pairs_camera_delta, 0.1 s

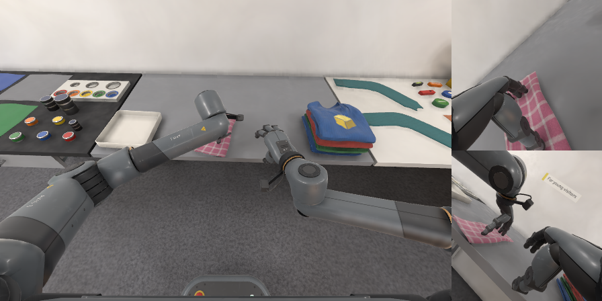R 124 -10 599, -12 10 99, -18 -98 8, 68, tips 17 4 124, 27 88 125, 6 89 125, -16 89 121. L -22 -83 721, -1 63 78, -8 77 -63, 96, tips 17 11 122, 29 -104 124, 6 -104 124, -18 -105 121. Base. Head 0 50. Camera 1294, 0 -64 -77

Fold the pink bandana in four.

R: position x=+0 y=+0 z=+0 grip=+1 thumb thumb_x=+0 thumb_y=+0 thumb_z=+0 index index_x=+0 index_y=+0 index_z=+0 middle middle_x=+0 middle_y=+0 middle_z=+0 ring ring_x=+0 ring_y=-1 ring_z=+0 | L: position x=+0 y=+3 z=+3 rotation rx=-0.5 ry=-3.9 rz=-4.6 grip=-1 thumb thumb_x=+0 thumb_y=+0 thumb_z=+0 index index_x=+0 index_y=+0 index_z=+0 middle middle_x=+0 middle_y=+2 middle_z=+0 ring ring_x=+0 ring_y=+1 ring_z=+0 | base forward=+0 left=+0 turn_left=+0.0 | head pan=+0.0 tilt=-0.1
